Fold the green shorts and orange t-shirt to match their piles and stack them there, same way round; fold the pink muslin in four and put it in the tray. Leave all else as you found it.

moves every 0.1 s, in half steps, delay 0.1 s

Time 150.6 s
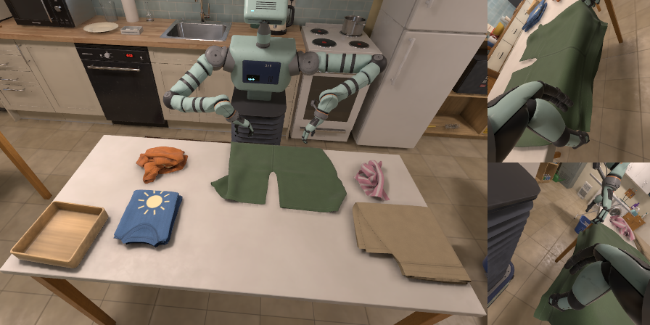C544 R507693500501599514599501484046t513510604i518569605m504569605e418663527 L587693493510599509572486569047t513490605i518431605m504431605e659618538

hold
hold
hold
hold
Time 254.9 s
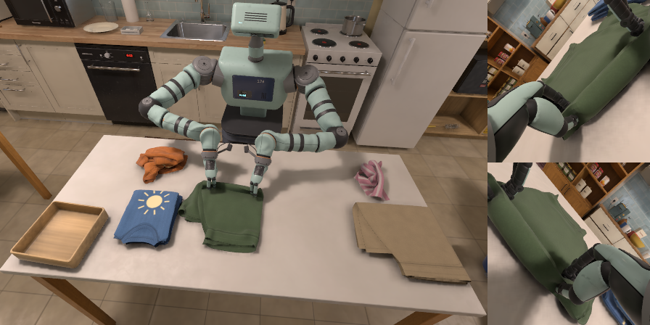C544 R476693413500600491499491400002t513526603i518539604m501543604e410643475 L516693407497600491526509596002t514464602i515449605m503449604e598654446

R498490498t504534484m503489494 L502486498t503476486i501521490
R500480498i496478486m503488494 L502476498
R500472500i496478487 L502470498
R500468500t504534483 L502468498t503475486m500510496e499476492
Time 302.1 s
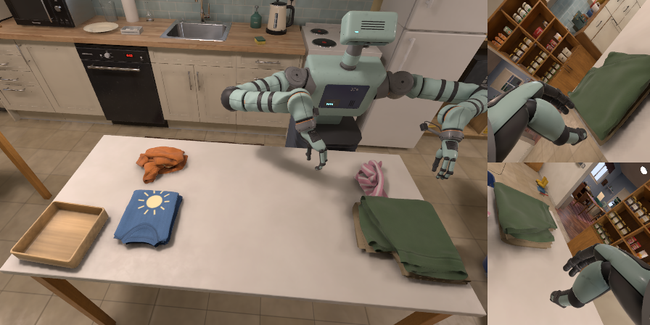C544 R564645400504600493548492412037t513515605i518564605m503564605e494625466 L675657400492597475526526593036t512485605i518436606m503436606e745624476

hold
R500496504i500501500
Rt500494500i500506500m500506500 L494492502502504498500t500505500i500495500m500495500
Ri500507500 L488486502504508496500t500507500i500493500m500493500
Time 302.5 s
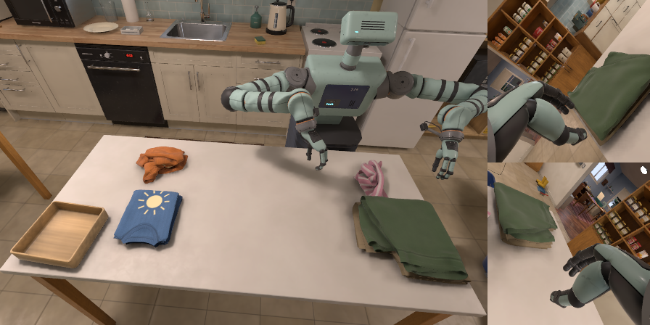C544 R564645400504600493548492413039t513514605i518565605m503565605e494625466 L675656400493597476528525593038t512486605i518435606m503435606e745624476

Rt500494500m500506500 L480480501506512496500
L476474499508516496500
L472470497510518496500
L470468497512520496500
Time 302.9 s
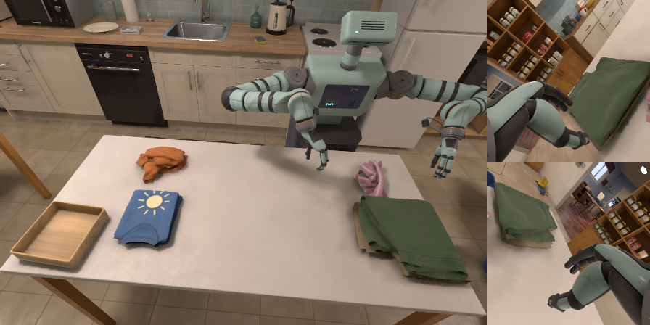C544 R564645400504600493548492412050t512508605i518571605m503571605e494625466 L670651399494598483539518590050t512492605i518429606m503429605e742623470

L470470499512520496500
L474472499510516496500
L480476501506512496500
L484484502504510498500
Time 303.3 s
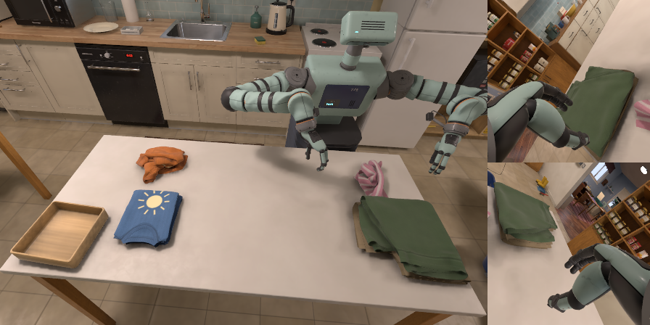C544 R564645400504600493548492413050t513508605i518571605m503571605e494625466 L664646399495599491550510586050t512492605i518429606m503429605e738622463

L492490502
hold
L500498502500500500500
L500498502
hold
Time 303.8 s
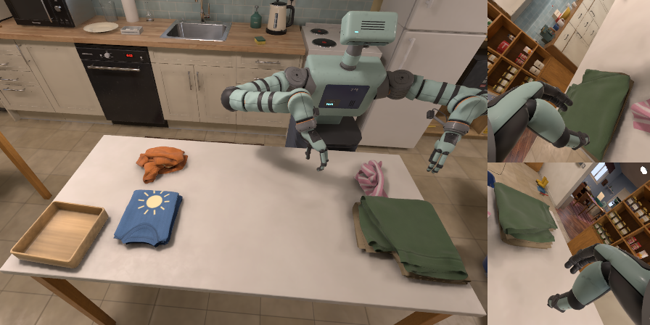C544 R564645400504600493548492413050t513508605i518571605m503571605e494625466 L663645399496600492552509585050t512492605i518429606m503429605e737622462

B500497500
B499492500
B498487499
B496481499
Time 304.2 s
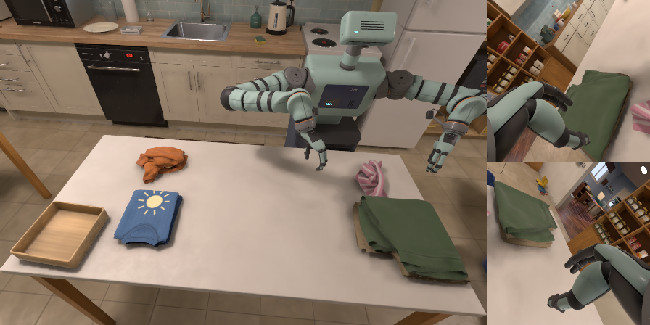C544 R562645401503600493548492412050t513508605i518571605m503571605e491625467 L660646399495600492552509585050t512492605i518429606m503429605e734622462

B495475499
B495470499
B495465498
B494460498
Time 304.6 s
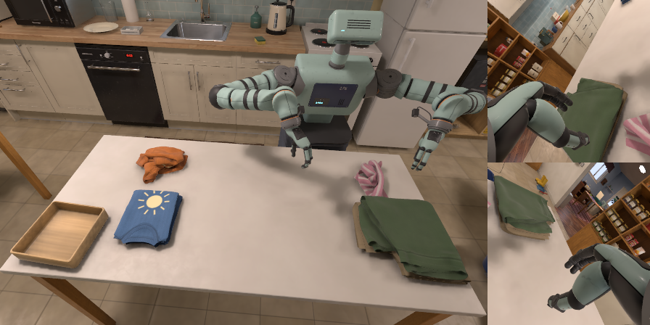C544 R548645404504600492547492412050t513508605i518571605m503571605e478625470 L647645401495600492553509584050t512492605i518429606m503429605e720622464

B492455498
B491451497
B491447497
B491443497
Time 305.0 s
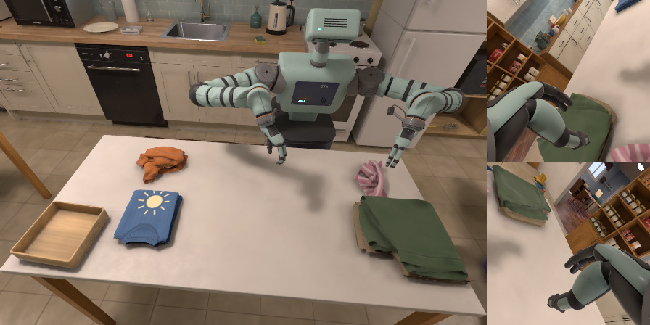C544 R525645408504600492547492412050t513508605i518571605m503571605e456625475 L624645405495600492553509584050t512492605i518429606m503429605e699622468

B490440497
B489437497
B489434497
B489432496
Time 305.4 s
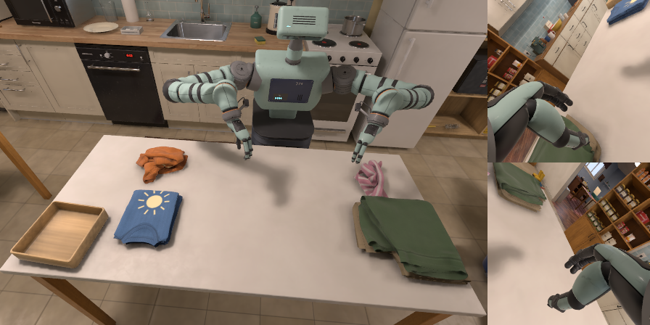C544 R497645414503600493546492411050t513508605i518571605m503571605e428625482 L596645411495600492554509584050t512492605i518429606m503429605e671622472

B489430496
B488429497
B488429497
B488428496
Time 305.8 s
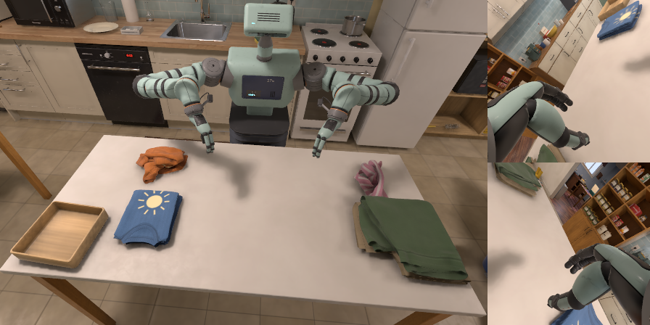C544 R464645422504600492545492411050t513508605i518571605m503571605e397625490 L563645417495600492555509583050t512492605i518429606m503429605e639622478

B488428496
B488429496
B488429496
B488431497
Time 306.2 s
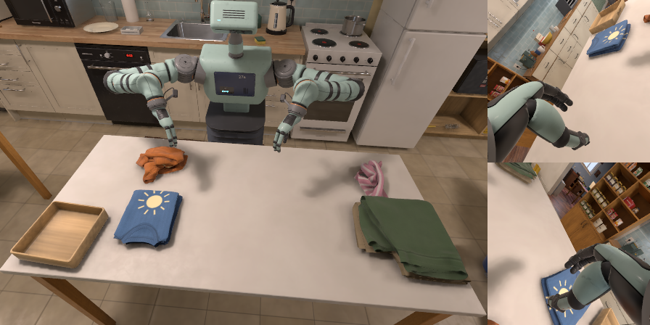C544 R431645430503600492544492410050t513508605i518571605m503571605e365625499 L530645424495600492556509582050t512492605i518429606m503429605e607622483

B489433497
B489435497
B489438497
B490441497
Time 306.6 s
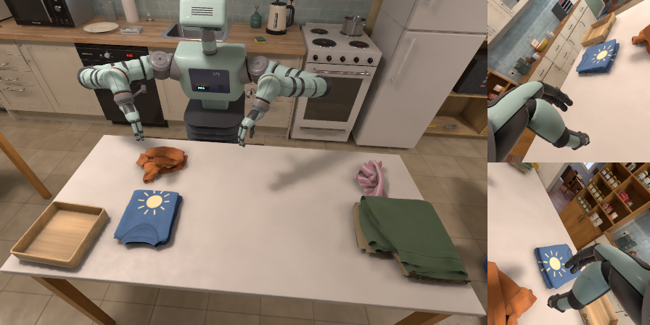C544 R402645437504600492543492410050t513508605i518571605m503571605e336625507 L500645430495600492557509582050t512492605i518429606m503429605e578622489

B491445497
B492449497
B492453498
B493457498
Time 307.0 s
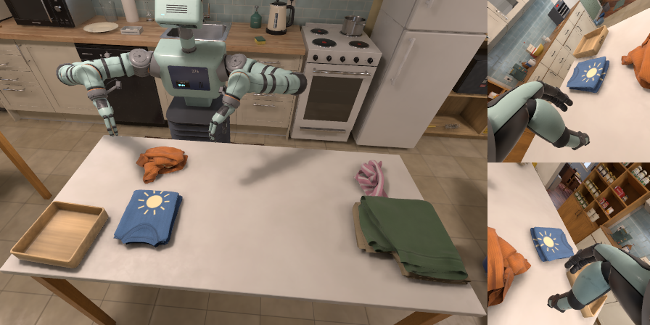C544 R378645443504600492542492410050t513508605i518571605m503571605e313625514 L477645435495600493558509581050t512492605i518429606m503429605e555622494

B494461498
B494467498
B495473499
B496477499
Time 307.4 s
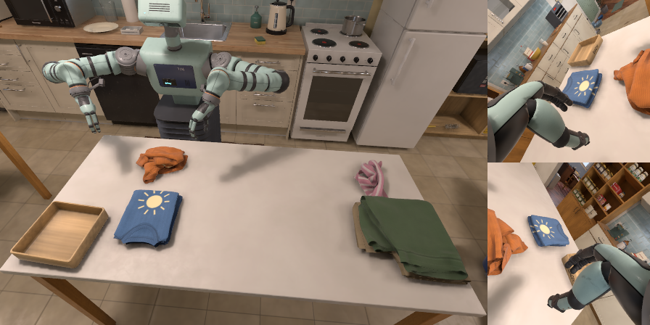C544 R362645448504600492542491409050t513508605i518571605m503571605e298625518 L461645439495600492558509581050t512492605i518429606m503429605e540622497

B497483499
B498489499
B500494500
hold
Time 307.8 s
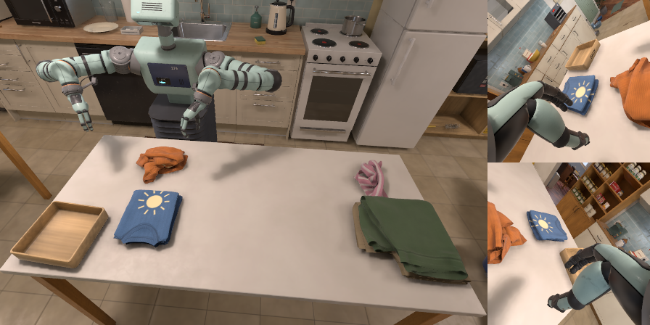C544 R357645449503600492541491409050t513508605i518571605m503571605e292625520 L455645441495600492558509581050t512492605i518429606m503429605e534622498

hold
hold
hold
hold
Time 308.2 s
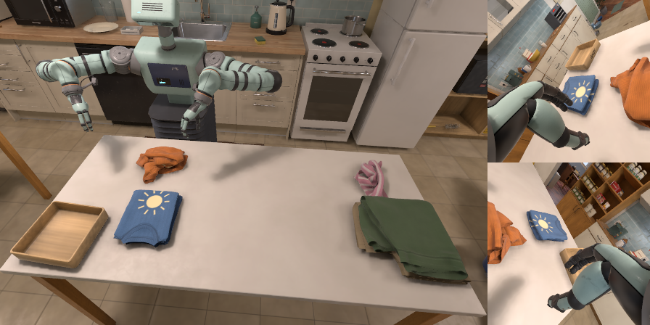C544 R358645449503600492542492409050t513508605i518571605m503571605e292625520 L456645440495600493558509581050t512492605i518429606m503429605e534622498

hold
hold
hold
R513502507500494500500t500496500i500504500m500503500
R525508514500488500500t500494500i500506500m500506500
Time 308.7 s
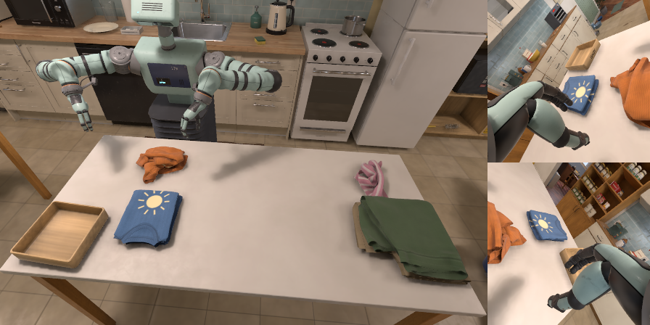C544 R358645449503600492542492410050t512508605i518571605m503571605e292625519 L456645440495600493558509581050t512492605i518429606m503429605e534622498

R540516520500484500500
R551524525500478500500
R557530527500474500500
R561536526500470500500
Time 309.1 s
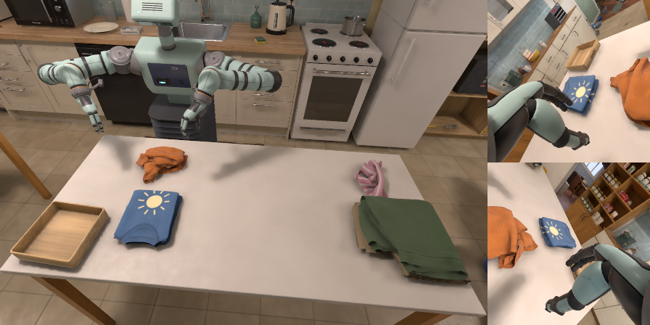C544 R367650453504600493555492417061t512502605i518576605m503576605e295630516 L456645440495600493558509581050t512492605i518429606m503429605e534622498

R561540524502470500500
R559542524502470500500
R554544521500470500500
R552546519500470500500
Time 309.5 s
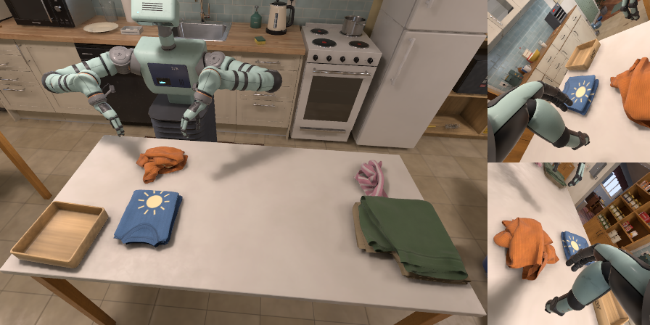C544 R380660458505600495572493431062t512502605i518576605m503577605e300638510 L456645440495600493558509581050t512492605i518429606m503429605e534622498

R552548517500472500500
R550550515500476500500
R544550514500478500500
R535548511500480498500
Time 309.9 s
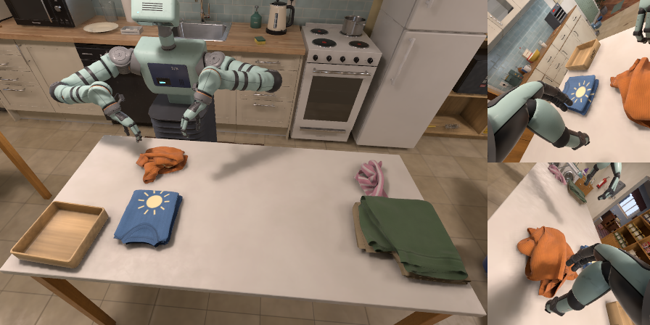C544 R392671461505600496585493447062t512502605i518576605m503577605e306647506 L456645440495600493558509581050t512492605i518429606m503429605e534622498

R525538508500486498500e522542496
R517526506500490500500
R509514505
hold
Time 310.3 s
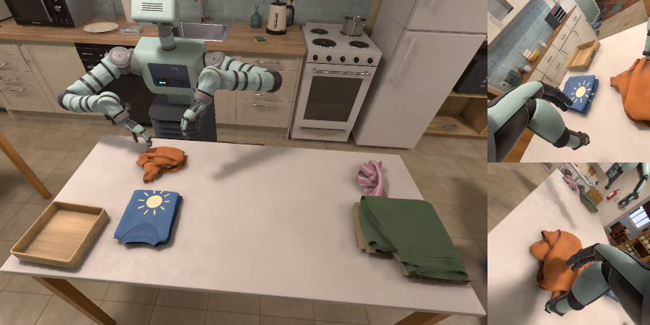C544 R397680463506600497590493456062t512502605i518576605m503577605e309653505 L456645440495600493558509581050t512492605i518429606m503429605e534622498

R500496502
hold
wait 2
R498498500
hold
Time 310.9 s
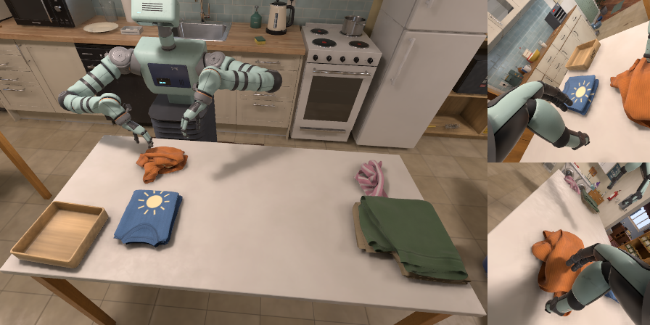C544 R397680462506600497590493456062t512502605i518576605m503577605e309653505 L456645440495600493558509581050t512492605i518429606m503429605e534622498

hold
R498496502
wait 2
R500502502t500499500i500499500
R500508504t500507500i500494500m500497500
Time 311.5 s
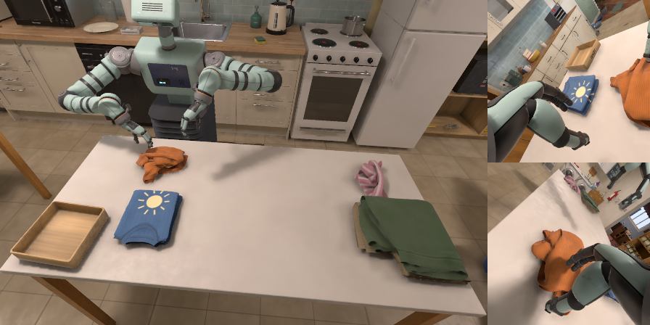C544 R397680462506600497590493456062t512502605i518576605m503577605e309654505 L456645440495600493558509581050t512492605i518429606m503429605e534622498

R502516504500502500500t500501500i500498500m500498500
R505520506t500505500i500496500m500497500
R505524506500502500500t500499500i500502500m501500500
R505526506500504500500
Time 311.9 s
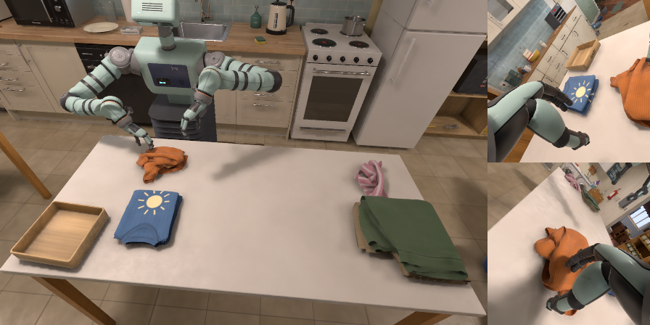C544 R398685463506600497589493455055t513506605i518572605m503574605e310657506 L456645440495600493558509581050t512492605i518429606m503429605e534622498

R503528506
R503528506500502500500
R505524506500504500500
R505520506
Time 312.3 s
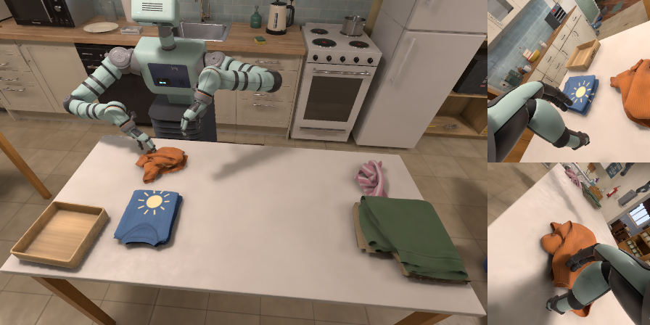C544 R398691464506600497588493452057t512505605i518575605m504575605e311661508 L456645440495600493558509581050t512492605i518429606m503429605e534622498

R502516504m499500500
R500512504498502500500
R500506502
R500502502500500500500
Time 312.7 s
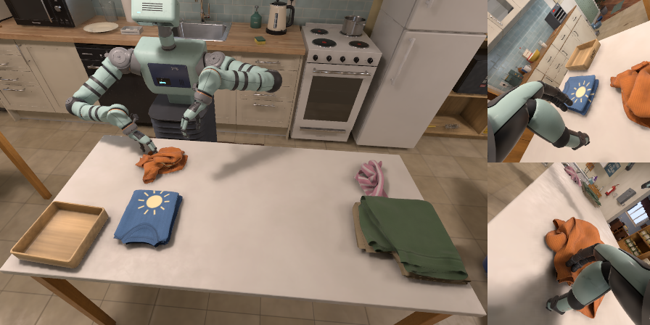C544 R399694464506600496587492451057t512505605i518575605m503575605e311663509 L456645440495600492558509581050t512492605i518429606m503429605e534622498

hold
Rm500500501
hold
Ri500498500m500498501
Rt500502500i500497500m500499500
R500502500t501513499i500490500m500495499
Rt500502500i500499500m500498500
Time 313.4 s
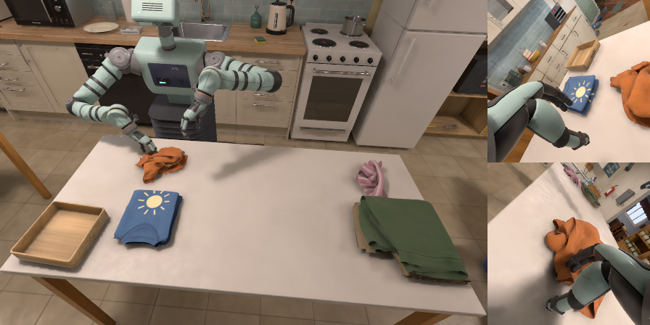C544 R399694464507600496587492452055t513505605i517573605m503574605e311663509 L456645440495600493558509581050t512492605i518429606m503429605e534622498

Rt501510499i500491500m500494500
Rt500497500i500499500m500498501
hold
R500502502t499498500i500498500m500498501
Rt500504500m500499500
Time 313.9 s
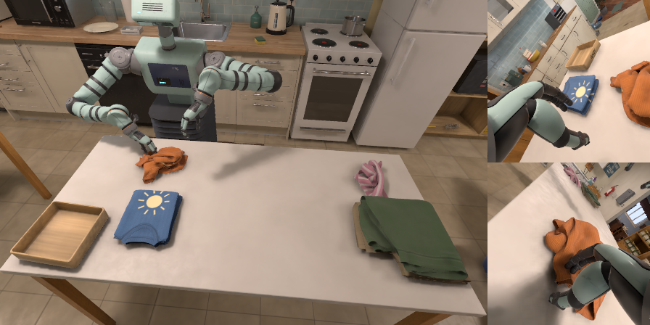C544 R399694464507600496587492452047t513510605i517570605m503570605e311663509 L456645440495600493558509581050t512492605i518429606m503429605e534622498

Rt500513499i500492500m500496500
Rt500502500i500498500m500499500
Rt500509498i500492499m500495499
R500502500t500496500i500498500m500496500
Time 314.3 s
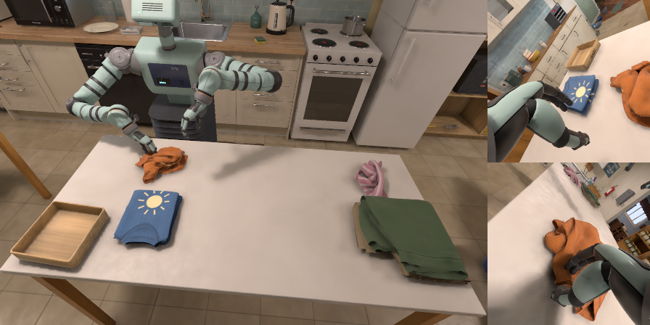C544 R400694464507600496587492452038t513517604i517567605m503569605e312663509 L456645440495600493558509581050t512492605i518429606m503429605e534622498

Rt500499500i500497500m500497500
Ri501500500
Rt501510499i500493499m500498500
Rt502521495i500486498m501494499
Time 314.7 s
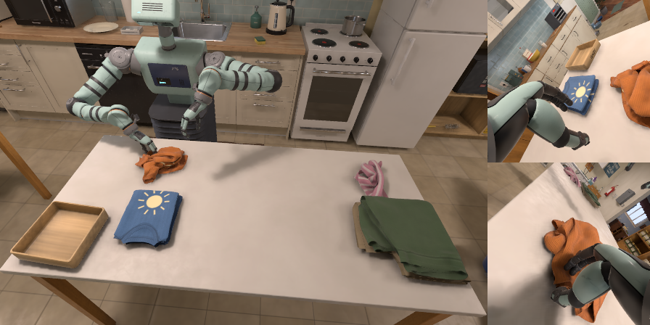C544 R400694463507600496587492452035t513518604i518565605m503566605e312663509 L456645440495600493558509581050t512492605i518429606m503429605e534622498

Rt500498500i500498500m500496500
Rt500504499i500495499m500497500
R498502502t500508498i500492498m500495500
R500502502
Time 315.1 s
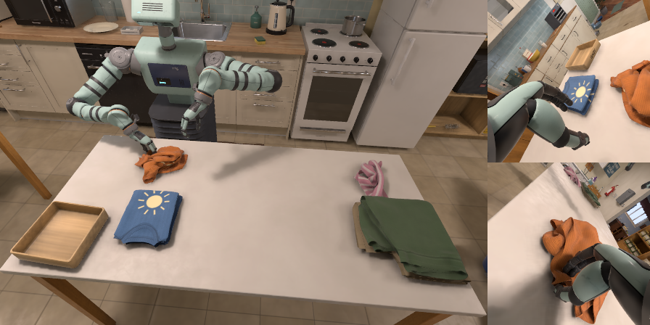C544 R400694463507600496587492452020t514527602i518558604m503561604e312663509 L456645440495600493558509581050t512492605i518429606m503429605e534622498

Rt501513496i500490498m500495499
R500500500t501513495i500489498m500493499
Rt501512495i500489497m500493499
Rt501513494i499488496m500493499
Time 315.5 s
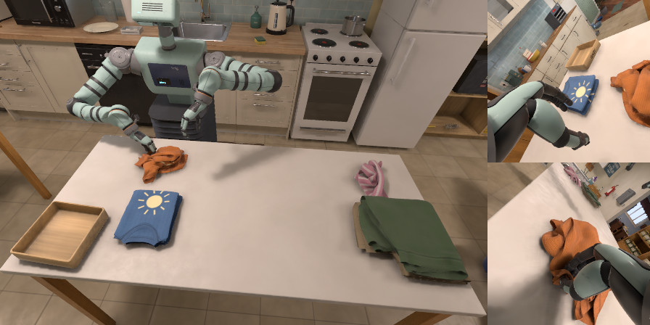C544 R400694463507600496587492452002t514538600i518551603m503554603e312663508 L456645440495600493558509581050t512492605i518429606m503429605e534622498

Rt502515493i499487495m500494499
R500500500i499486495m500495499
Rt502516492i499484494m500495499
R500502500t503519490i499482493m501494498
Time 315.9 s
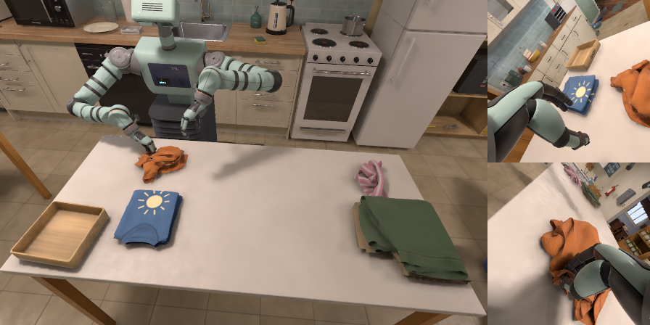C544 R401694463506600496587493452000t514539600i517551604m503550603e313663508 L456645440495600492558509581050t512492605i518429606m503429605e534622498

Rt503520489i500481492m501494498
R500500500m501494498
Rt504521488i502480492m500494498
R500502500
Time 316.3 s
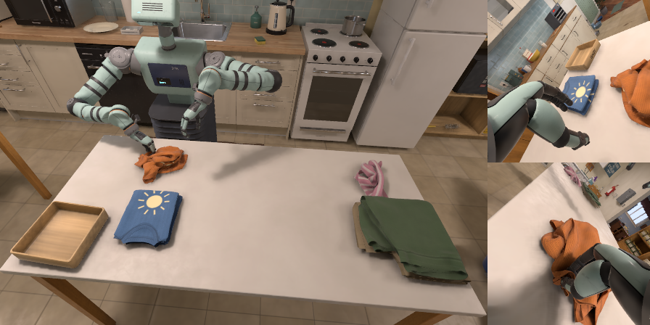C544 R401694463506600496587493452000t512539600i515551604m504549603e313663508 L456645440495600493558509581050t512492605i518429606m503429605e534622498

R500502500m500494498
Rt503522488i498480491m500494498
R500500502
Ri497480491m500493498
Rt504521487i497479490
Rt504522487m501493497
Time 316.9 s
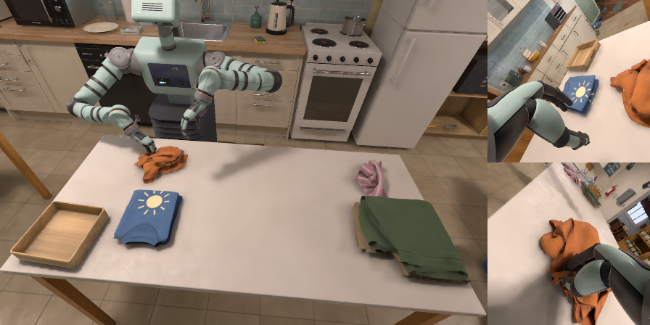C544 R401694463506600496587493452000t512541601i517550605m503548603e313663508 L456645441495600492558509581050t512492605i518429606m503429605e534622498

Ri499478490m501493497
hold
hold
R498492502i498478489m501492497
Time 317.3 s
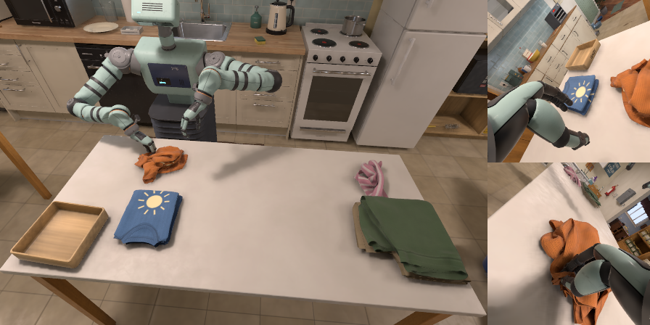C544 R401694463506600496587493452000t512541601i518549605m503547603e313663508 L456645440495600492558509581050t512492605i518429606m503429605e534622498

R498480500t505523486
R500464500
R500450502
R498442502
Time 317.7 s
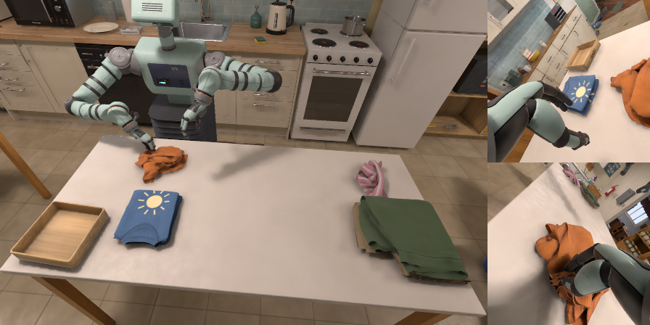C544 R401687463506600496587493452000t513541601i519549605m504547604e312659505 L456645440495600493558509581050t512492605i518429606m503429605e534622498

R500438502
R500438502500502498500e501470486
R500438502497506494500e499476492
R500438500495510492500e497474492
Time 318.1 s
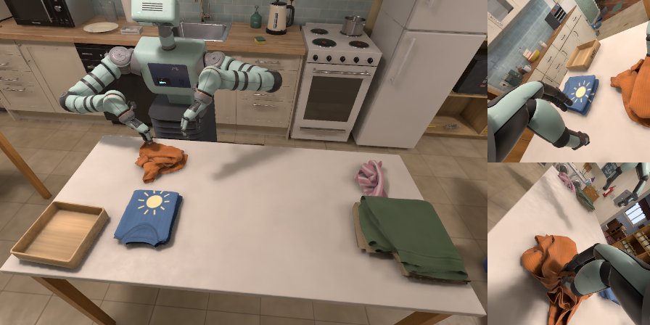C544 R401674463508600495586491450000t513541601i519549605m504547604e312651502 L456645440495600493558509581050t512492605i518429606m503429605e534622498

R502438498495510492500e497474490
R504438496493510493500
R505438491493512493500
R507438491493512491500
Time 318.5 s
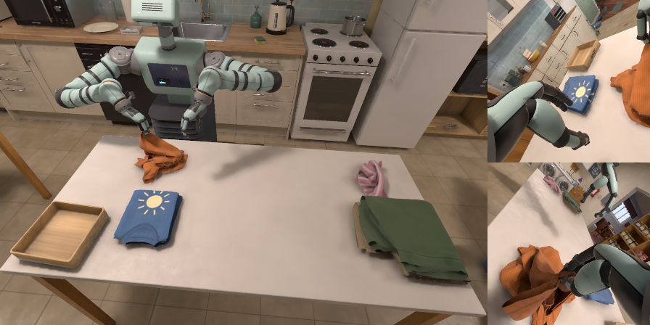C544 R402661461513599490581484443000t513541601i519549605m504547604e311645500 L456645440495600493558509581050t512492605i518429606m503429605e534622498

R509440491493510491500
R509444489495510492500
R507450489495510492500
R505460493495508494500
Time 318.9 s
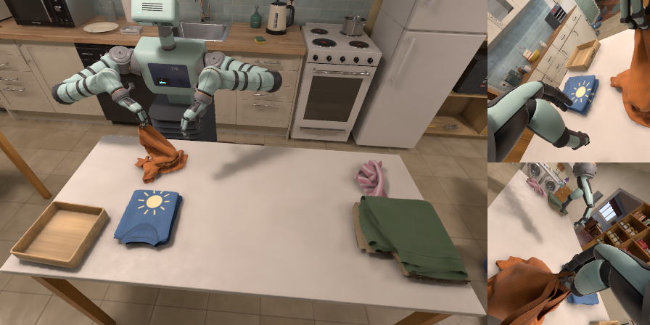C544 R404649458518597485575476438000t513541601i519549605m504547604e313639498 L456645440495600493558509581050t512492605i518429606m503429605e534622498

R504472496498506496500
R502484498
R500494502498500498500
hold
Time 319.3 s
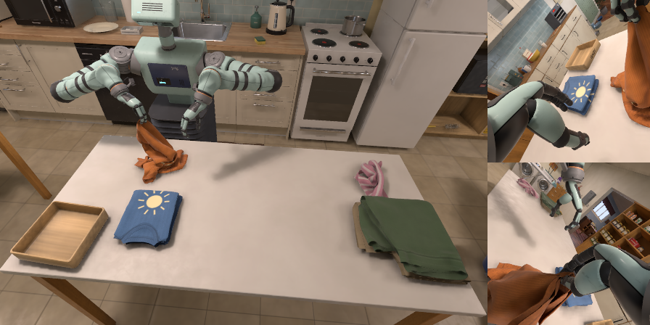C544 R405646457519597483573474437000t513541601i519549605m504547604e313637497 L456645440495600493558509581050t512492605i518429606m503429605e534622498

hold
hold
hold
hold
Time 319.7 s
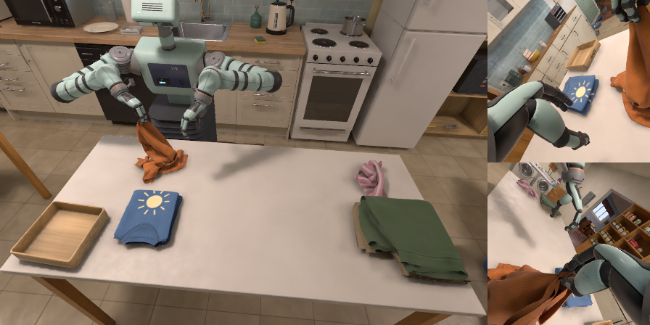C544 R405646457520597483573474437000t513541601i519549605m504547604e313637497 L456645440495600493558509581050t512492605i518429606m503429605e534622498

hold
hold
hold
R500496502
